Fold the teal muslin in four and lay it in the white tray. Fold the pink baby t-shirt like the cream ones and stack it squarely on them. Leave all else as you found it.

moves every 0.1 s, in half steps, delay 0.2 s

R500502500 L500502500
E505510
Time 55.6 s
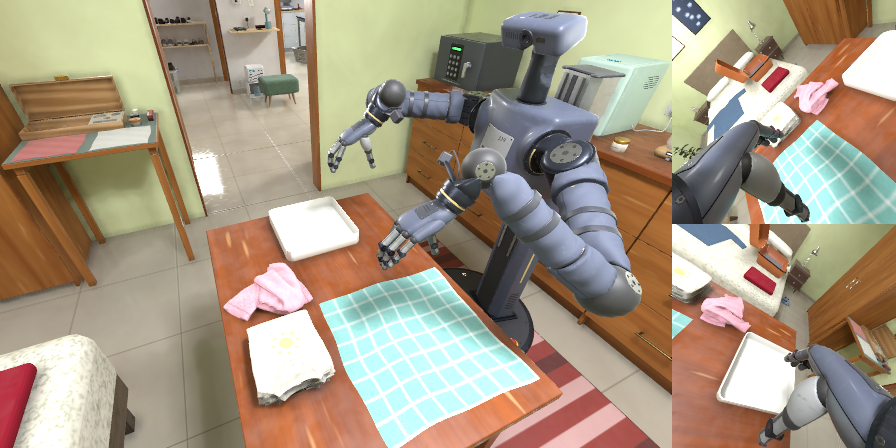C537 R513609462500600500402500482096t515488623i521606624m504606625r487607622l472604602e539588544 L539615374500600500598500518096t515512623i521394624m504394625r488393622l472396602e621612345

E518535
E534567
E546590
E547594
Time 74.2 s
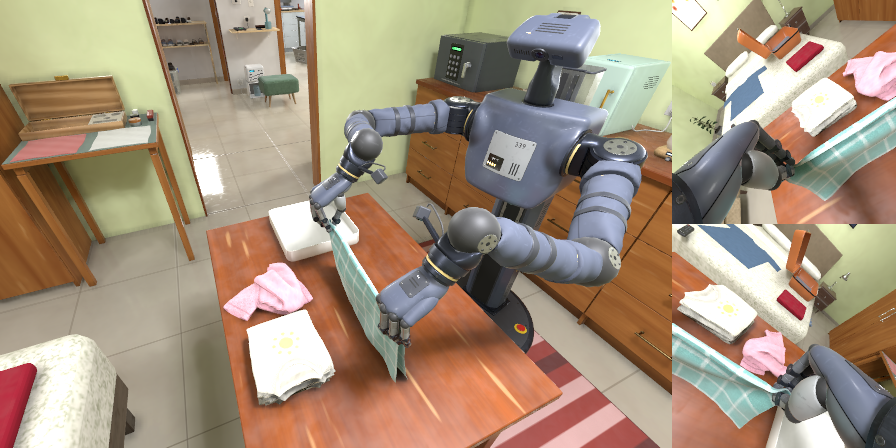C537 R494624410500600501408501462000t517534623i521547625m504543623r488547622l472549609e520593499 L525624336501600501593499538000t515461625i522451625m504452626r488454622l472451610e618607361

R482502504 L483502503
L492502501
hold
R500502500
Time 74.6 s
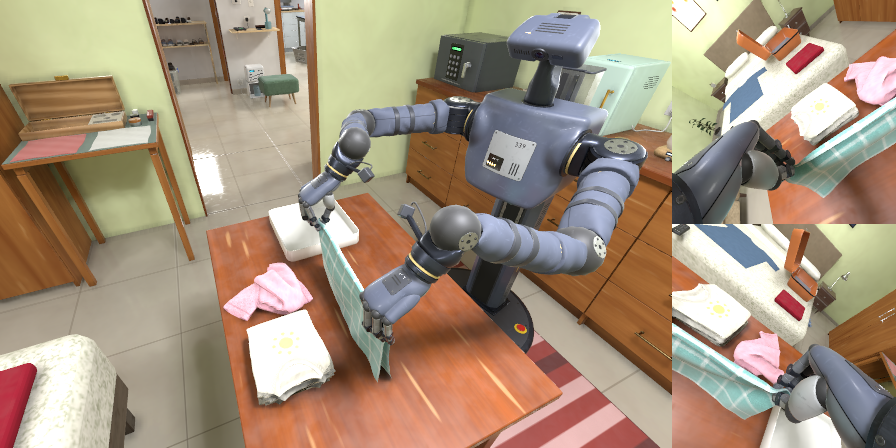C537 R489624411500600501408501462000t517534623i521547625m504543623r488547622l472549609e520592499 L520624337501600500593499538000t515461625i522451625m504452626r488454622l472451610e614605364

hold
hold
hold
hold
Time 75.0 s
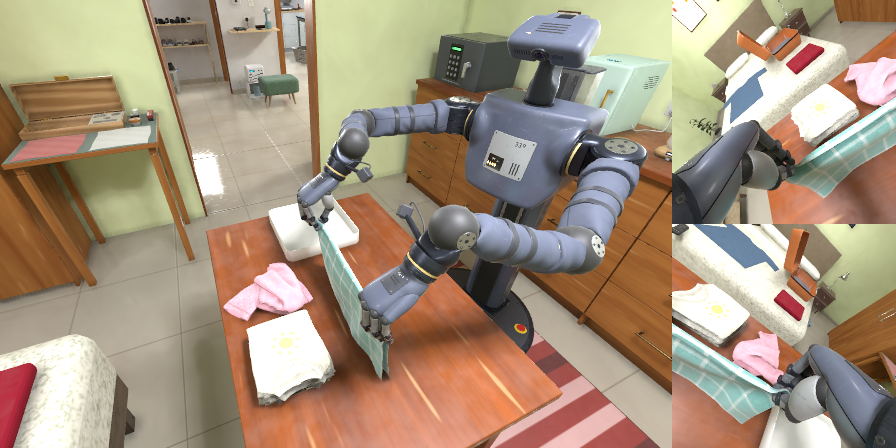C537 R489624411500600501407501462000t517534623i521547625m504543623r488547622l472549609e520593499 L520624337501600500593499538000t515461625i522451625m504452626r488454622l472451610e614605364

hold
hold
hold
hold
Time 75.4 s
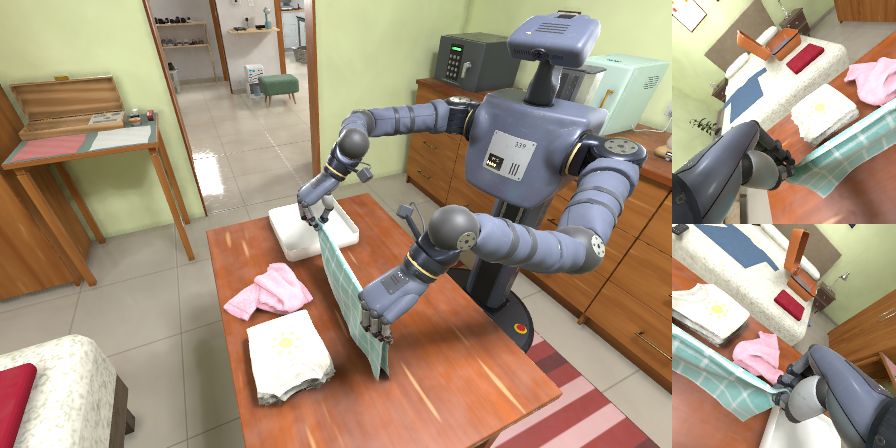C537 R489624411500600501407501462000t517534623i521547625m504543623r488547622l472549609e520593499 L520624337500600500592499538000t515461625i522451625m504452626r488454622l472451610e614605364

hold
hold
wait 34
R502508501 L503508500
R503516502 L503516500
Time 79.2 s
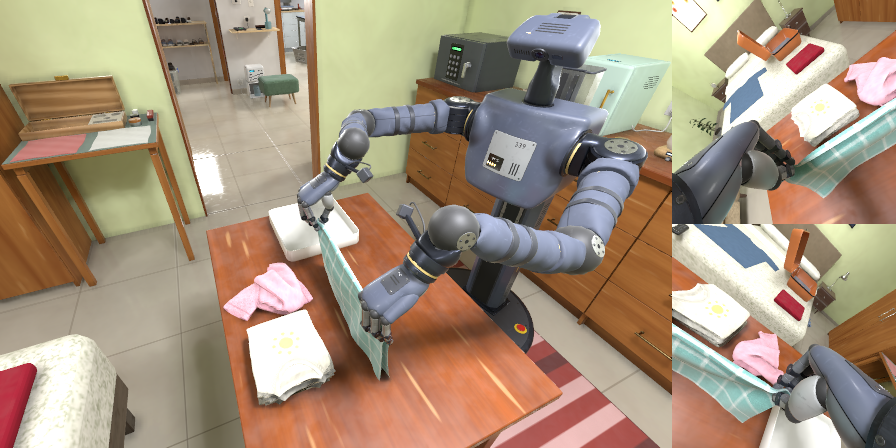C537 R489624411500600501407501462000t517534623i521547625m504543623r488547622l472549609e520593499 L520624337500600500592499538000t515461625i522451625m504452626r488454622l472451610e614605364

R506524502 L504524501
R509528501497500500500 L508528503
R514530505 L515532506499500502500
R520528507498500503500 L521530508498500506500
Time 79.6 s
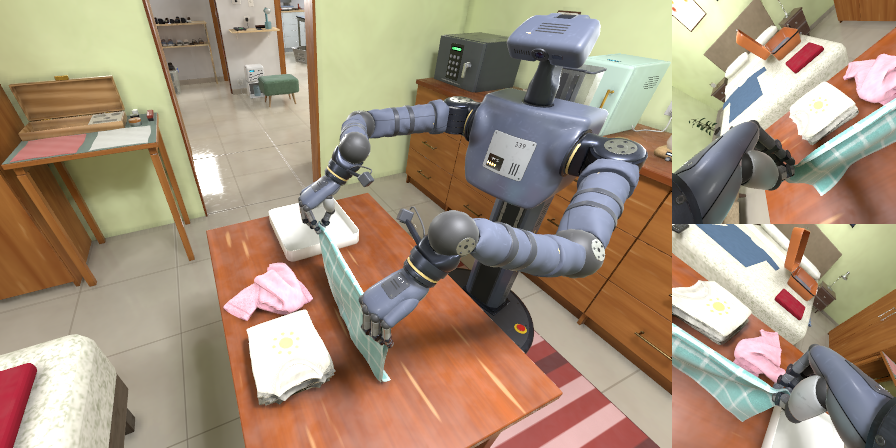C537 R490628411500600500407500462000t517534623i521547625m504543623r488547622l472549609e520595500 L521628337501600500592499538000t515461625i522451625m504452626r488454622l472451610e616608363

R525526510498500506500 L526528511498500506500
R531526512498500506500e499518519 L531526512498500506500
R532526513498500506500 L532526513498500506500e543530482
R531526512497500508500 L531528512498500506500e544526483
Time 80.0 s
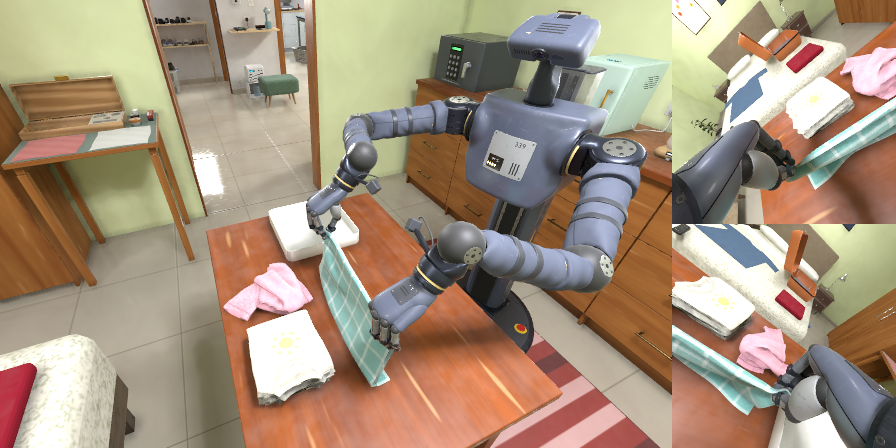C537 R495633413497600499408496462000t517534623i521547625m504543623r488547622l472549609e519598504 L526633339496600499592504538000t515461625i522451625m504452626r488454622l472451610e624617360

R531528512497500508500 L531528512497500508500
R531528512496500509500 L529528511496500509500
R528528513496500509500 L529528511496500509500
R528528513496500509500 L529528511497500510500
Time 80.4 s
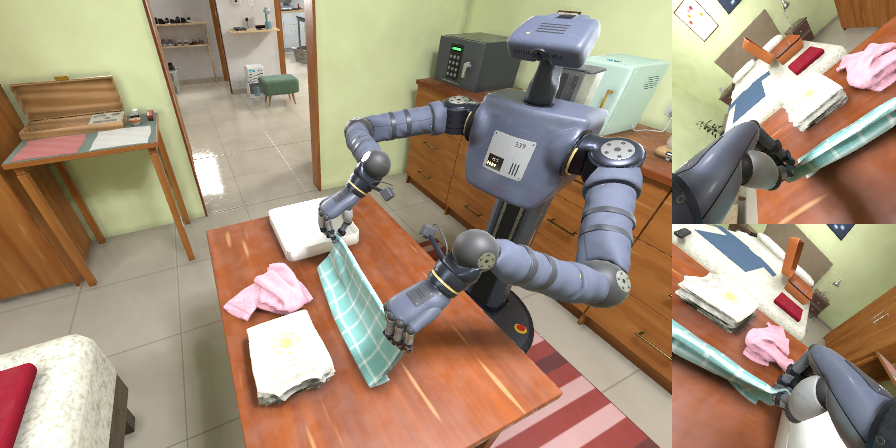C537 R501639416490599496408490462000t517534623i521547625m504543623r488547622l472549609e519602508 L532639342490599496592510538000t515461625i522451625m504452626r488454622l472451610e634624358

R529528511497500510500 L529528511497500510500
R531528512497500510500 L529528511496500509500
R531528512496500509500 L531528512496500509500
R528528513496500509500 L531528512497500510500
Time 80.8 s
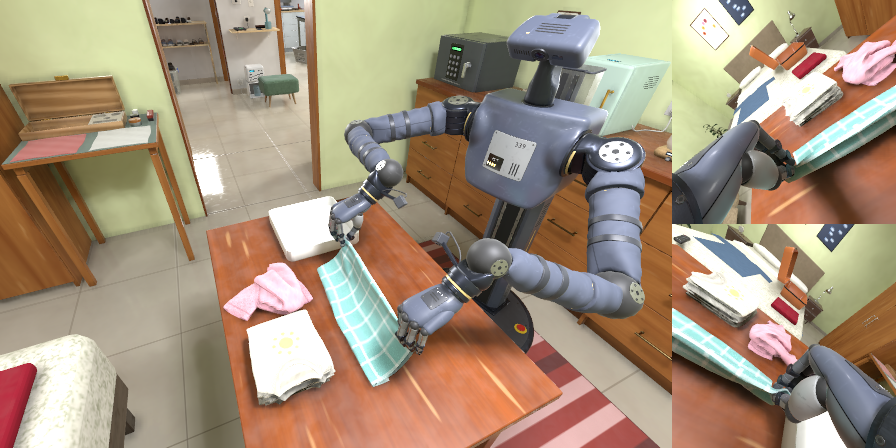C537 R507644418483598493409481463000t517534623i521547625m504543623r488547622l472549609e520606510 L538644344483598493591519538000t515461625i522451625m504452626r488454622l472451610e644631357

R529528511496500512500 L529526511496502512500
R531526512496500512500 L529526511495500511500
R532526513496500509500 L531526512495500511500
R531526512496500509500e501504498 L532526513496500509500
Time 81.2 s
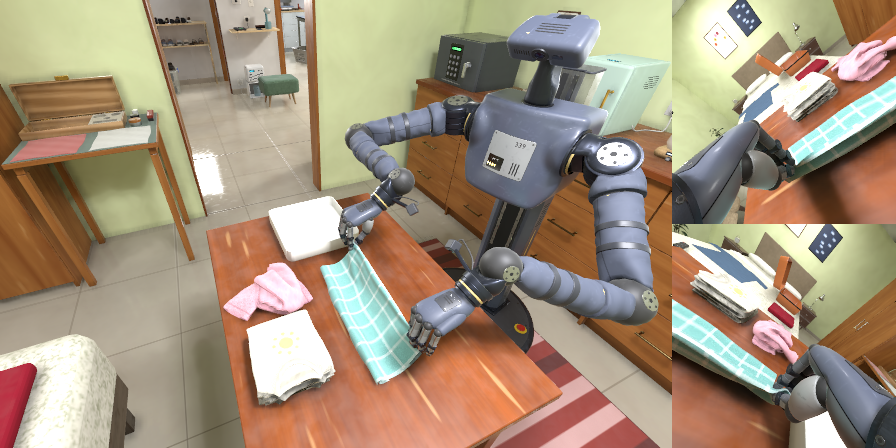C537 R513650421475596490411473463000t517535623i521547625m504543623r488547622l472549609e521610512 L544649347475596490589527537000t515461625i522451625m504452626r488454622l472451610e654637358

R531526512497500510500e497490493 L531526512496500509500
R531524512496500512500e495478489 L531526512497500510500
R533524512496500509500e492458480 L533524512497500510500
R533524512496500509500e491440469 L532524513496500509500
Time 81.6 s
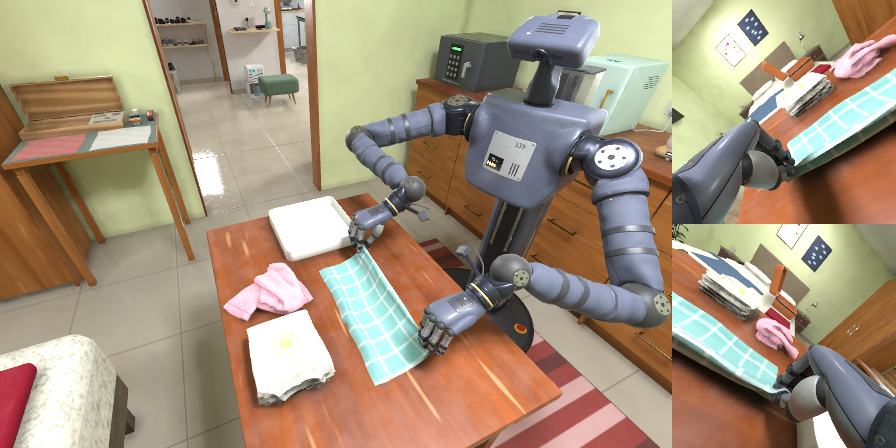C537 R519654423467594487413465464000t517535623i521547625m504543623r488547622l472549609e520609511 L550654349468594487587535536000t515461625i522451625m504452626r488454622l472451610e665641359

R532522513497500510500e494434457 L532524513496500509500
R532522513497500510500e499444453 L533522512496500509500
R532520513497500508500e505456452 L533520512496500509500
R532518513498500506500e508468454 L532518513497500508500
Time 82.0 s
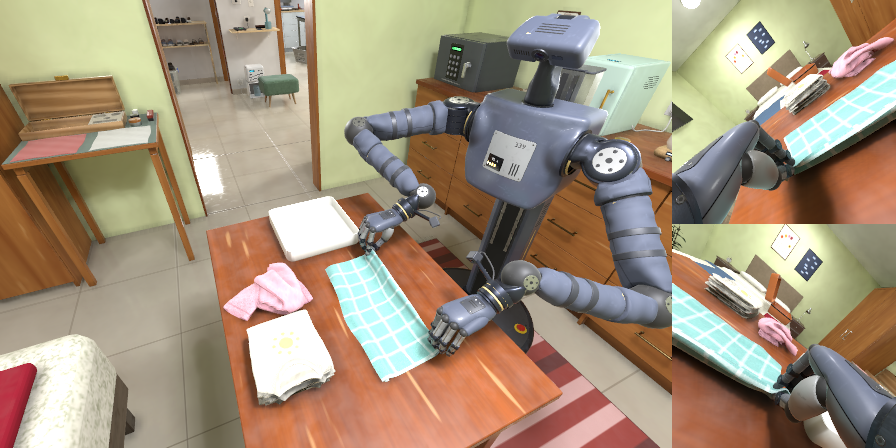C537 R526659426461590484416457465000t517535623i521547625m504543623r488547622l472549609e520598502 L557659352461591484584542535000t515461625i522451625m504452626r488454622l472451610e675644362

R531516512499500504500e509478460 L531518512498500506500
R526514511499500504500e506480467 L525514510498500506500
R519510508e508490476 L517512507
R511506505500500503500e504490484 L512508504499500502500
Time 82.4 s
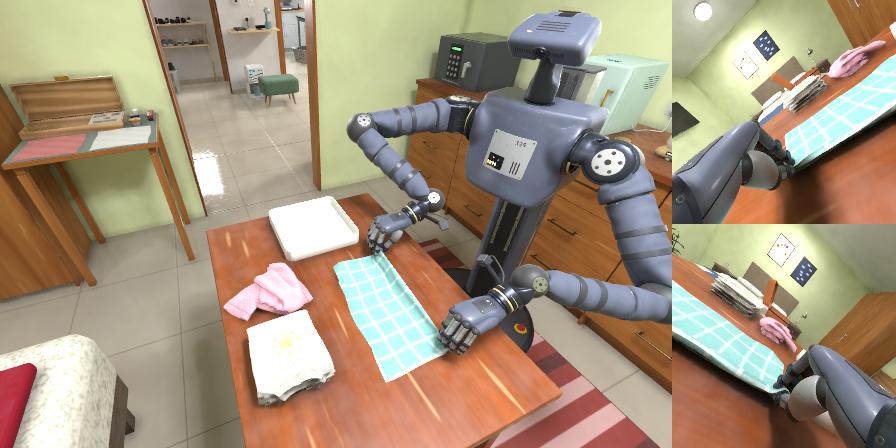C537 R532662429457588482418453466000t517535623i521547625m504543623r488547622l472549609e522594493 L563662355456588482581547534000t515461625i522451625m504452626r488454622l472451610e684645365

R505504504e502492494 L506504502
hold
hold
hold
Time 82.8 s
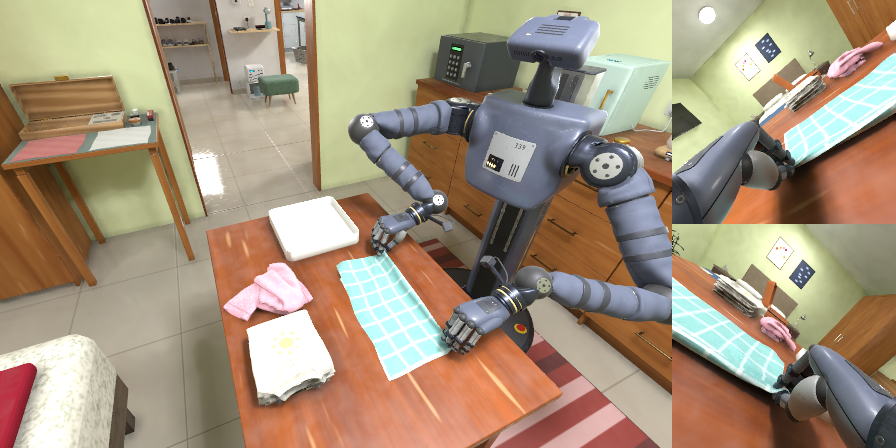C537 R533662429456588482419452466000t517535623i521548625m504543623r488547622l472549609e522593491 L565662355456588482581548534000t515461625i522451625m504452626r488454622l472451610e685645366

hold
hold
R500504500
hold
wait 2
